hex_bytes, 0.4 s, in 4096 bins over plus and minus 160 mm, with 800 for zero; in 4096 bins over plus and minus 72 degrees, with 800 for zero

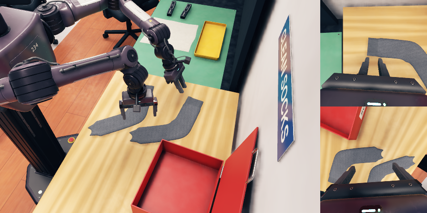R -78 805 616, 0 100 0, -99 0 -14, 110. L 109 880 830, 43 88 -20, -43 0 -90, 26. Base. Camera 961, 0 77 63, 100 0 0

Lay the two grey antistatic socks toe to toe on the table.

80A8028398008008000008077FC83B800800800C47800800800
